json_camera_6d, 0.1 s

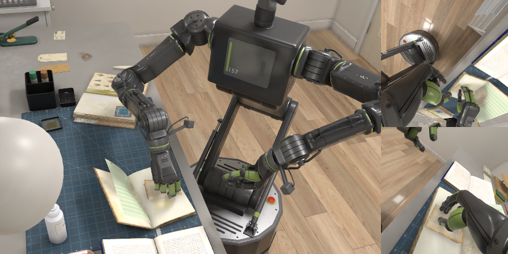R -60 186 1293, -3 70 71, 34 68 -65, 14, tips 15 32 124, 24 62 125, 6 61 125, -10 40 66, -21 39 60. L 110 153 1213, -95 12 28, -29 -58 -76, 14, tips 15 -27 124, 15 -67 125, 7 -43 74, -10 -40 66, -22 -39 59. Camera 1024, 8 -75 -65
{"right": {"position": [-0.060, 0.186, 1.293], "rotation": [0.939, -0.223, 0.263, 0.343, 0.676, -0.652], "gripper": 0.014, "thumb": [0.015, 0.032, 0.124], "index": [0.024, 0.062, 0.125], "middle": [0.006, 0.061, 0.125], "ring": [-0.010, 0.040, 0.066], "little": [-0.021, 0.039, 0.060]}, "left": {"position": [0.110, 0.153, 1.213], "rotation": [-0.066, 0.807, -0.587, -0.295, -0.578, -0.761], "gripper": 0.014, "thumb": [0.015, -0.027, 0.124], "index": [0.015, -0.067, 0.125], "middle": [0.007, -0.043, 0.074], "ring": [-0.010, -0.040, 0.066], "little": [-0.022, -0.039, 0.059]}}

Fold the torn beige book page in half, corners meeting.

{"right": {"position": [-0.061, 0.190, 1.298], "rotation": [0.939, -0.223, 0.262, 0.343, 0.678, -0.651], "gripper": 0.014, "thumb": [0.015, 0.032, 0.124], "index": [0.024, 0.062, 0.125], "middle": [0.006, 0.062, 0.125], "ring": [-0.010, 0.040, 0.066], "little": [-0.021, 0.039, 0.060]}, "left": {"position": [0.110, 0.153, 1.213], "rotation": [-0.067, 0.807, -0.587, -0.294, -0.578, -0.761], "gripper": 0.013, "thumb": [0.015, -0.026, 0.124], "index": [0.015, -0.067, 0.125], "middle": [0.007, -0.043, 0.074], "ring": [-0.010, -0.040, 0.066], "little": [-0.021, -0.039, 0.060]}}
